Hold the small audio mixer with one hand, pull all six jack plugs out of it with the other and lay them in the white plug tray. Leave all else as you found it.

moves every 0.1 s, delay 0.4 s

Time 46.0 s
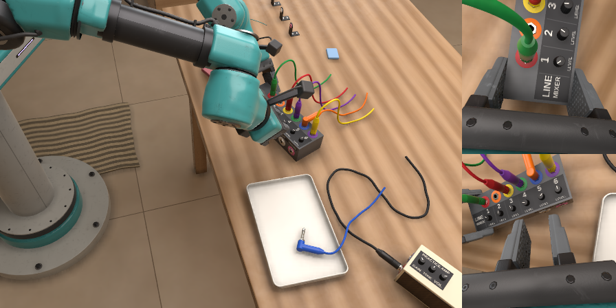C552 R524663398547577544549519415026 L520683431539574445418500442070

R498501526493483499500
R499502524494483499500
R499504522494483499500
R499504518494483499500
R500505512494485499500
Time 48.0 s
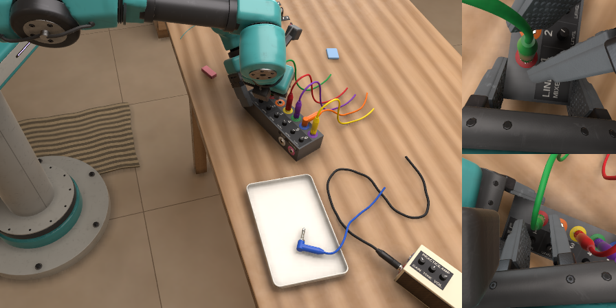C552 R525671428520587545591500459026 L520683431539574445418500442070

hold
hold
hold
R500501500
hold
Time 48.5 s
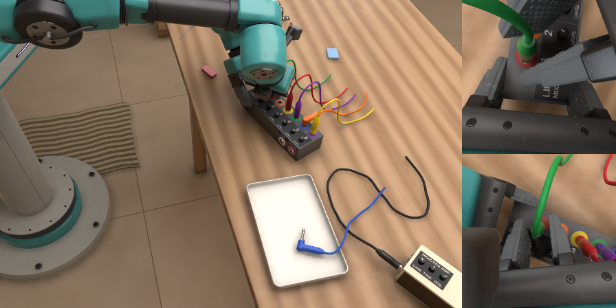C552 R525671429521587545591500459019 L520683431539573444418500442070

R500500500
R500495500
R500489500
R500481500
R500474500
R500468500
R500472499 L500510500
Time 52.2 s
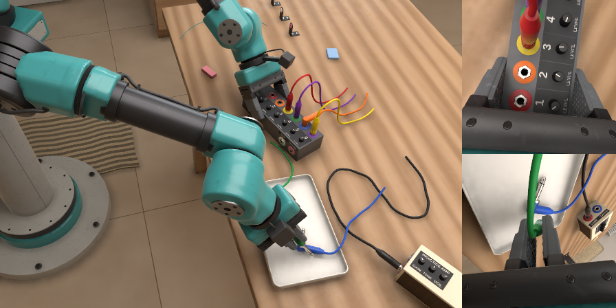C552 R531678337561579498570447548012 L526684422539573444418500442070

hold
hold
hold
R496492504505505503500
R492485509510510505500
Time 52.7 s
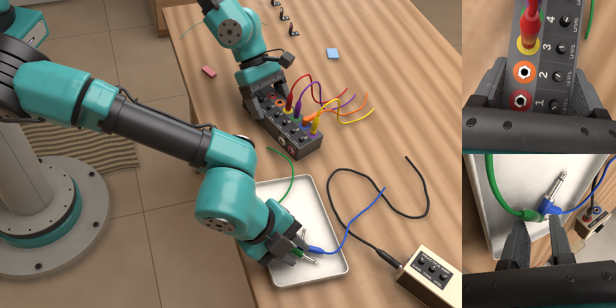C552 R532681335566575495564447556029 L526684423539573444418500442070

R492481517511512506500
R493482524512513506500
R494483531512513506500
R495485535513513506500
R497487537513513506500
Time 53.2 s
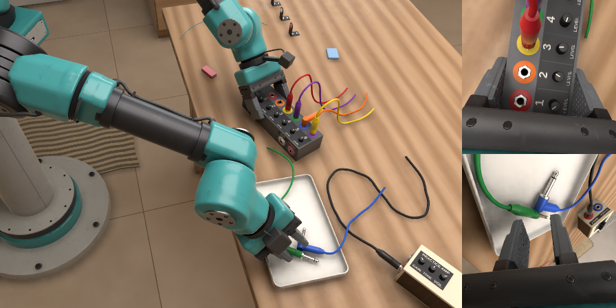C552 R529677338562579497571446544029 L526684423539573444418500443070

R498489537512513507488
R499491538512513507500
R499492539512513506500
R500493538512513506500
R500494539513513506500
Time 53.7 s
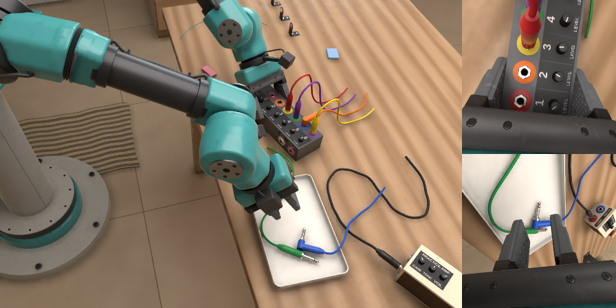C552 R526669355552585502585448512028 L526684423539573444418500443070

R501496539513512506500
R501495539512512506500
R502495540512513506500
R502496539512513506500
R503498539513513506500
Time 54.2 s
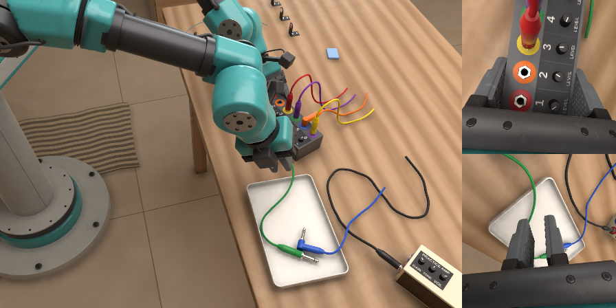C552 R526665377543590510589460479017 L526684423539573444418500443070

R504499539513513506500
R505500538512513506500
R505501535512512506500
R505503528512512506500
R505504519511511505500
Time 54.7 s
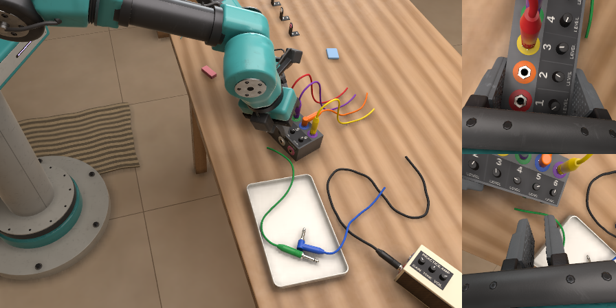C552 R527663398537590522584478450017 L526684423539573444418500443070

R503503511507506503500
R501501504
hold
hold
hold
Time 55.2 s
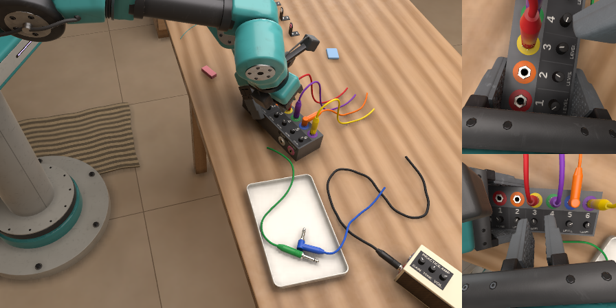C552 R529664413533588533572499430017 L526684423539573444418500443070

hold
hold
R503506503502501498500
R507511507504501496500
R509513509504500495500
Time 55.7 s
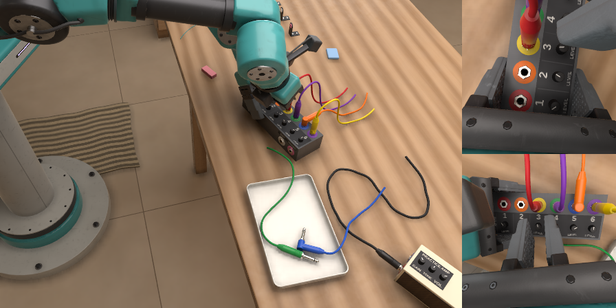C552 R529664414533588534572500430017 L526684423539573444418500443070

R509511510504500495500 L500501500
R508508508504500496500 L500506500500500500500
R506505505504500496500 L500511500501500500500
L500512500
hold
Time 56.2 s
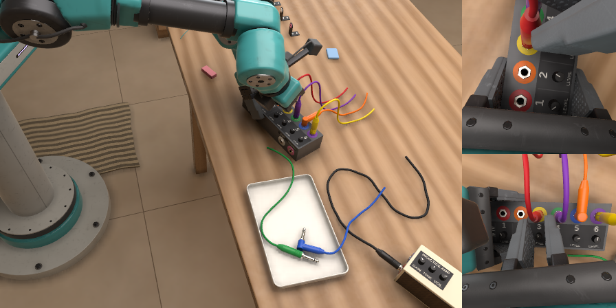C552 R532668417538585538571500430017 L526684423539573444418500443070

hold
R501501500500500500483
hold
hold
L500512500
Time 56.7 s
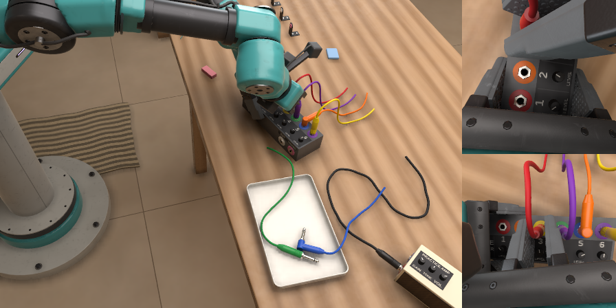C552 R534670419541581541571500430017 L526684423539574444418500442070

R501500500
R501495500
R501489500
R501481500
R501472499 L500512500501500500500
R500468499
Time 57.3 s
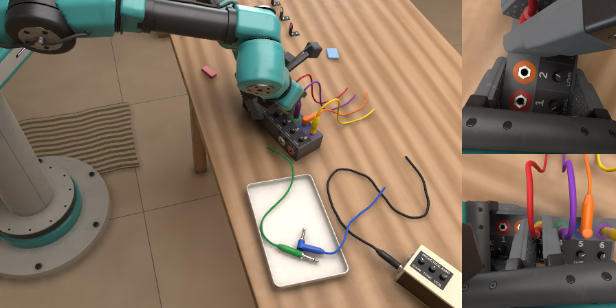C552 R534670419541581541571500430012 L526684423539574444418500442070

R499472499
R500484501
hold
hold
hold
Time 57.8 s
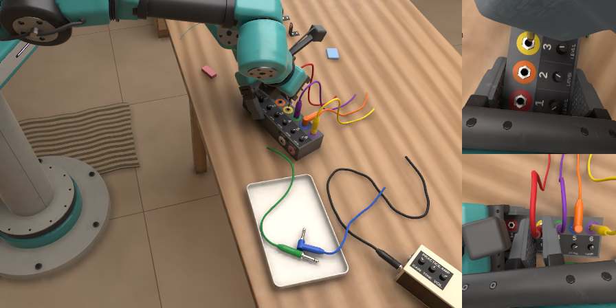C552 R534656419542581541571499430012 L526684423539574445418500442070

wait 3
R501501499
hold
R500501500
hold
hold
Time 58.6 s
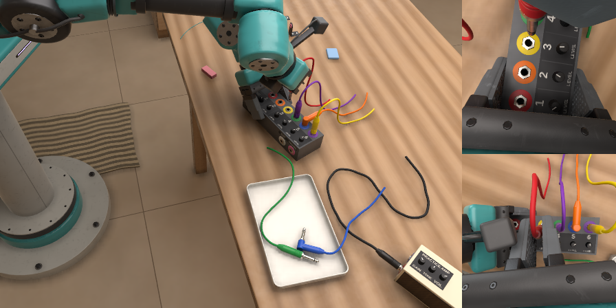C552 R534656419541581541571500430012 L526684423539574445418500442070

R500498489497498498500
R498496475494496496500
R497497460492495495500 L499506499500500499500
R496501452490495494500 L499501499499500499500
R495505446489495493500 L499500499
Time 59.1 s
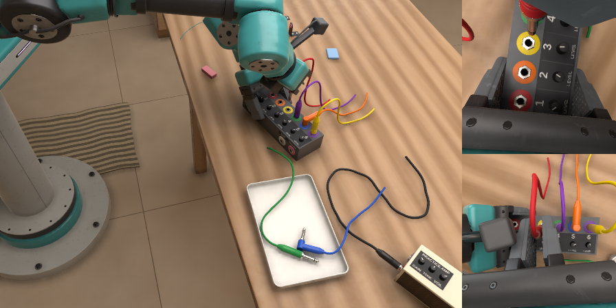C552 R534657418541581541572499430012 L526684423539574445418500442070

R495505445489494493500
R495507445489494494500 L500500499
R495508446489494493500
R495510446489494493500
R495511447489495493500
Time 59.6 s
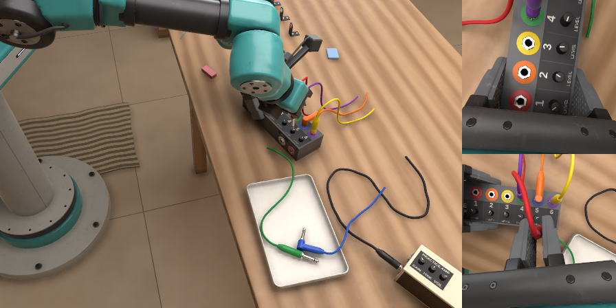C552 R533657394547582531577479439012 L526684423539574445418500442070

R495512447489495493500
R495514447490494494500
R495516450490494494500
R496516456490495494500
R497517462490495494500
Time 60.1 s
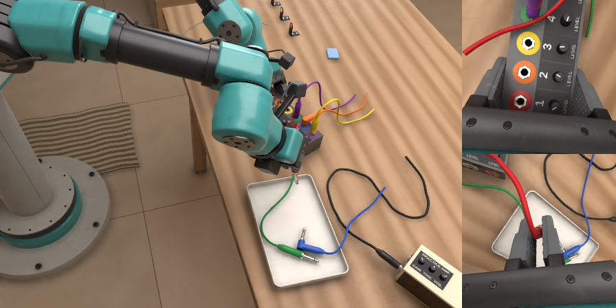C552 R530662365555581520579458455012 L526684423539574445418500442070

R498518469491495494500
R498517476492496495500
R499517484493496496500
R499515491493497496500
R500511495494497496517
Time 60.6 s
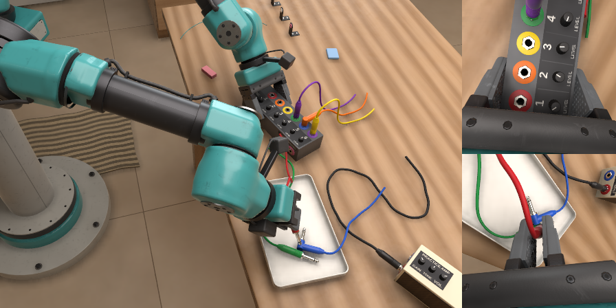C552 R529671340562577512577442473012 L526684423539574445418500442070

R500505498
hold
hold
hold
hold
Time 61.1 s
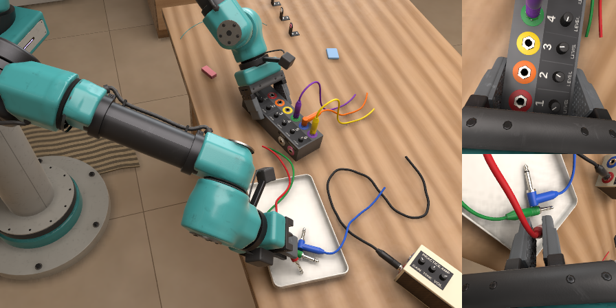C552 R528678334568573507573434485018 L526684422539574445418500442070

hold
hold
R500499500
hold
hold
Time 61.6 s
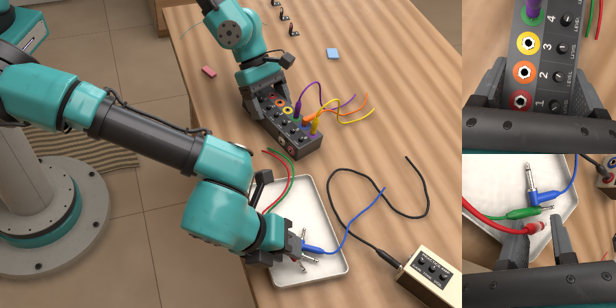C552 R528678334568573507573434485029 L526684422539574444418500443070

hold
R497492504505503500500
R493484509510506500500
R492479520513507501500
R493481532515508502500
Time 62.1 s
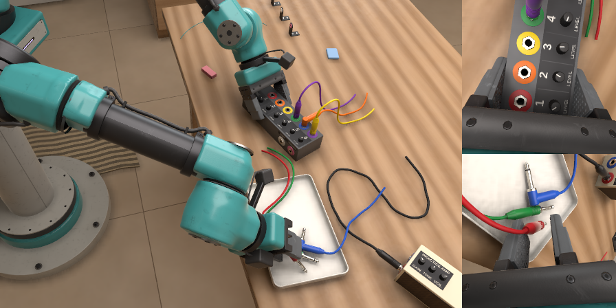C552 R528678334568573507573434485029 L526684422539574444418500442070

R496482541516509501500
R497486544516509501495
R499489548516508501500
R500493547516508502500
R501495548516509502500
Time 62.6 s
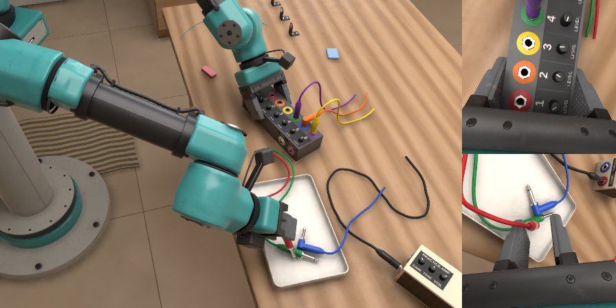C552 R525670345568572514571440463029 L526684422539574445418499442070

R503495549516509501500
R504496548516509501500
R504497548516508501500
R505498548515508501500
R506500548515509502500
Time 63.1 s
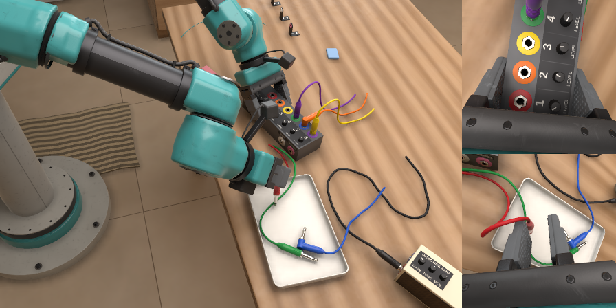C552 R524665371569568524564458435024 L526684422539574444418500442070

R508502546516509502500
R509503541516508501500
R509503530514507500500
R509504520511506500500
R506502508507504500500
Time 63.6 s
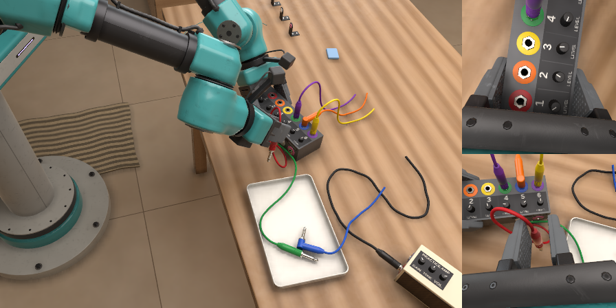C552 R526664397572562531552482416024 L526684422539574444418500442070

R502501502
hold
hold
R500500500
hold
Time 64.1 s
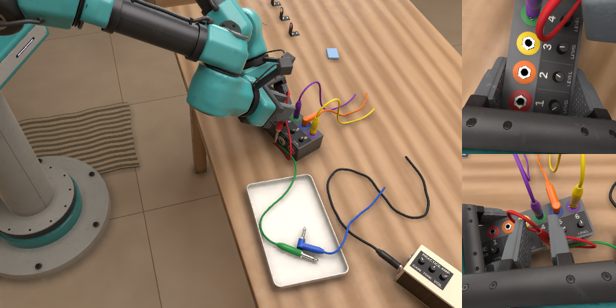C552 R530665409575556535542500409024 L526684422539574444418500442070

hold
R505505503
R510509506
R513511508
R513509507 L501501500
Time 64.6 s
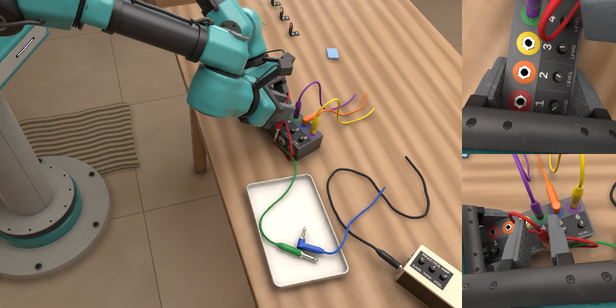C552 R530666409575556535542500409024 L526684423539574444418500442070

R511507506 L500506500
R508505504 L500511500501500500500
L500512500
hold
hold
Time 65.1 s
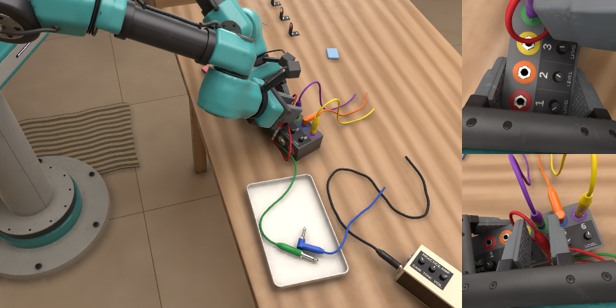C552 R536670412575556535543500410024 L526684423539574444418500442070

R501501500500500500476
hold
R500500500
hold
R500499500 L500512500
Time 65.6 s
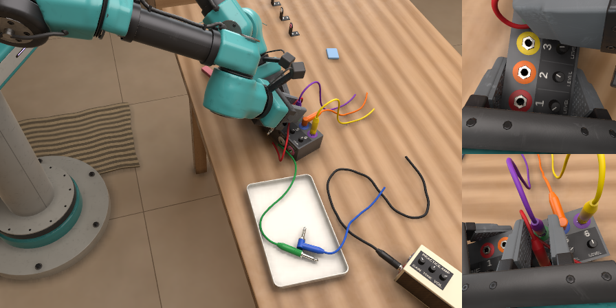C552 R537671413575556535542500409024 L526684423539574444418500442070

R500495500
R500489500
R501480500
R501474499
R500470499 L500512500501500500500
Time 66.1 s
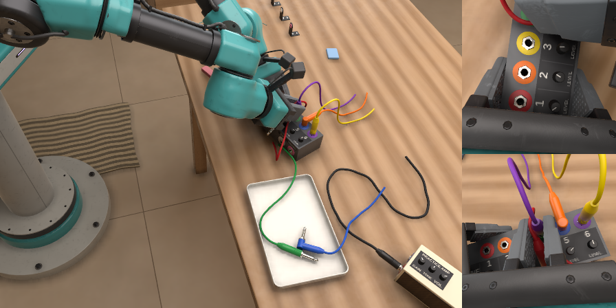C552 R537671413575556535542500409014 L526684423539574445418500442070

R500474499
R500484500500499501500
hold
hold
hold
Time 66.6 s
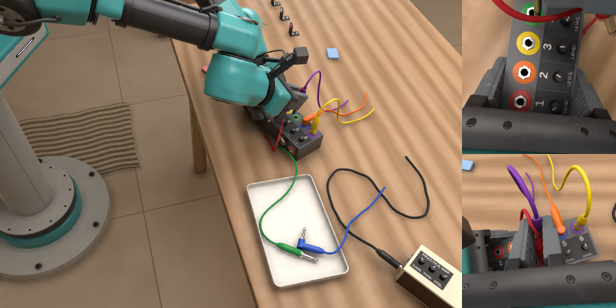C552 R537660413575555535542499409012 L526685423539574445418500442070

R500501500501500501500
hold
hold
hold
hold
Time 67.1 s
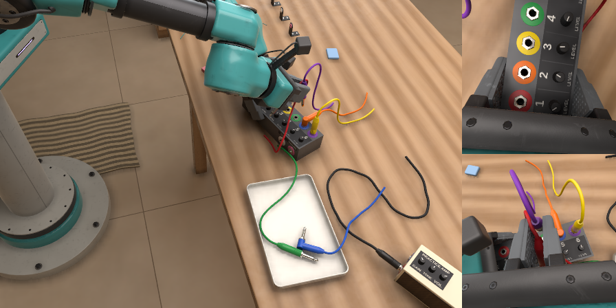C552 R537657413575556535543499410012 L526685423539574445418500442070

R500492494503503502500
R498484485507506504500 L500511500
R496482471509508505500 L500506500500500499500
R494484460510508506500 L500501500499500499516
R493488453510508507500 L500500500
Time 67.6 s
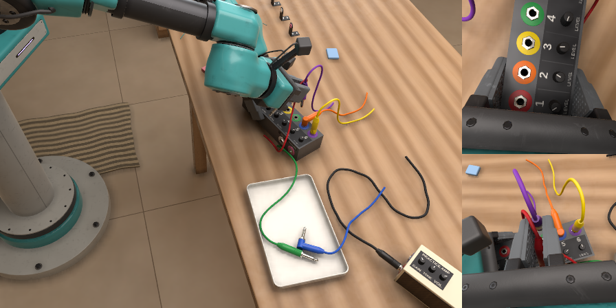C552 R537657412575556536543501410012 L526685423539574445418500442070

R492492450510509507500
R492497448511510506500
R492502449511509506500
R493506450511509507500
R493511451511509507500 L501499499
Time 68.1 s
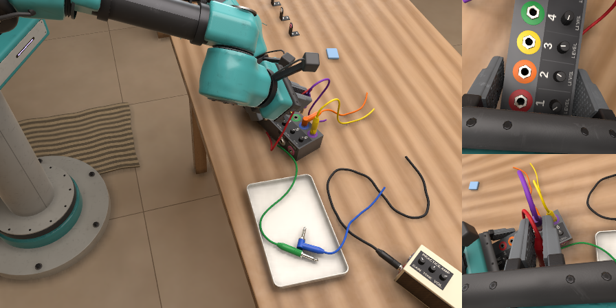C552 R535648393573559534527521406012 L526685423539573444418500442086

R493518454511509506500 L504496494
R494524458510509506500 L508494488
R496530467510509506500 L510495485
R497535477510508506500 L510497485
R499535487509508506500 L508498488
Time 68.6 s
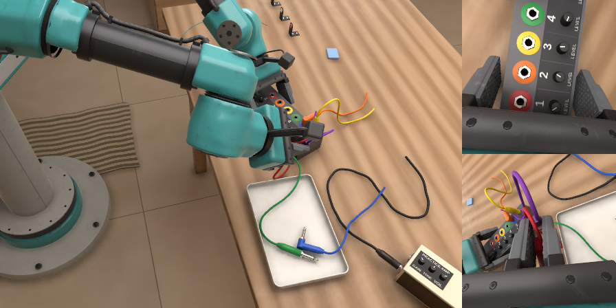C552 R531652366572561534507543410012 L526684422539573444418500442086

R500532495508507505500 L506500492500500499469
R501527500508507505500 L504500496
R501522502508506505500 L501500498
R501516504506505504500
R500511504505505503517
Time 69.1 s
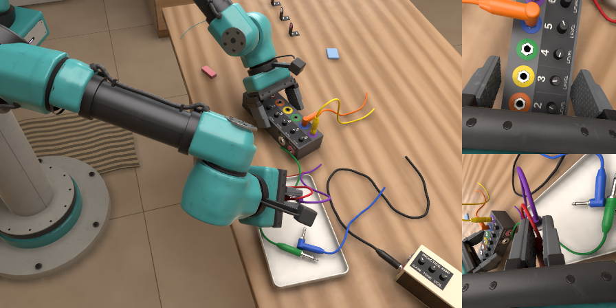C552 R530669352570563534487558419012 L531682415539573444418500442085

R500506502503503502500
hold
hold
R500499500500500500500
hold
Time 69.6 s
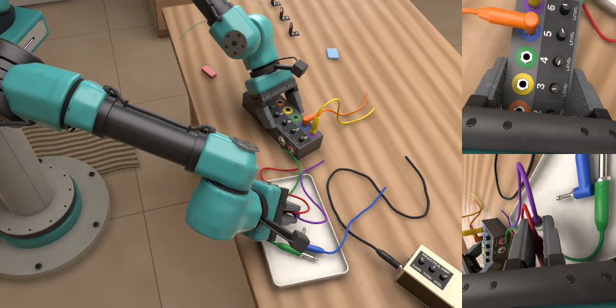C552 R530678353569564535474566429026 L532682414540573444418500442070

hold
hold
hold
R497491500496495497500
R494481502492490493500
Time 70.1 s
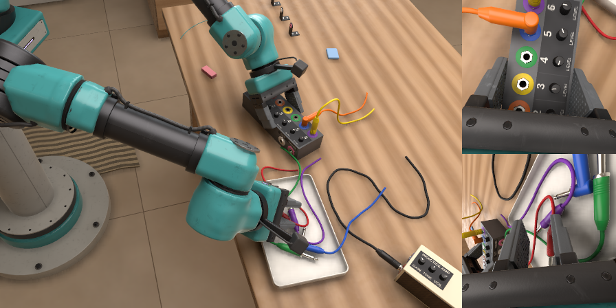C552 R530678353568564535474566429029 L532682414539573444418500442070

R492473508489488492500
R492471517489487492500
R494474527489487492500
R497482534489487492488
R501488539489487492500
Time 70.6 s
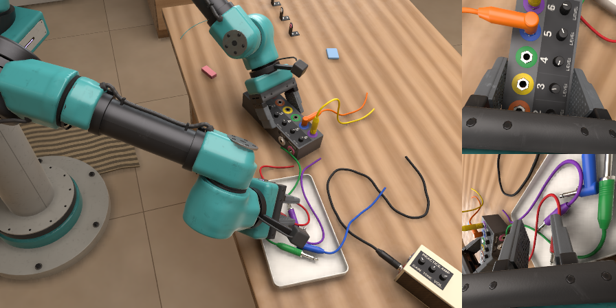C552 R528672355569562536488560420029 L532682414539573444418500442070

R502492540488487491500
R504496542488487491500
R506499541489487492500
R509503541489487492500
R511506540489488491500
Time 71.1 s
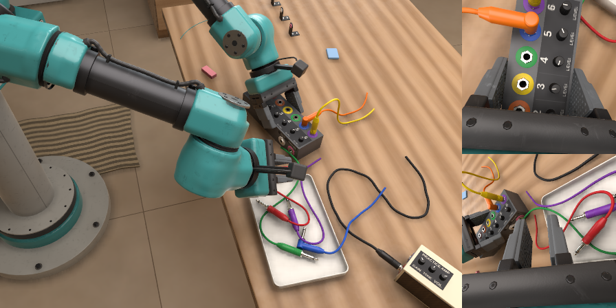C552 R526662371570559540515543411017 L532682414539573444418500442070

R513509536489488491500
R514510533489487492500
R514510525489488492500
R512509517491490493500
R506505507495494496500
